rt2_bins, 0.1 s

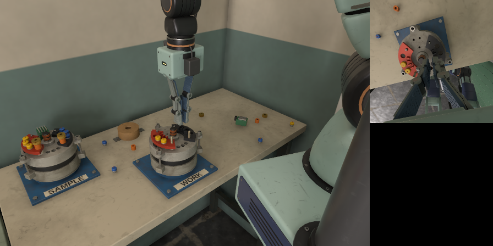R 387 179 164, 0 0 -100, 37 -93 0, 8. Base. Camera -203 349 513, 82 -25 -52, -29 -96 0

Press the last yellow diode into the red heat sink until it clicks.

0 132 108 124 128 128 128 239 128 128 128
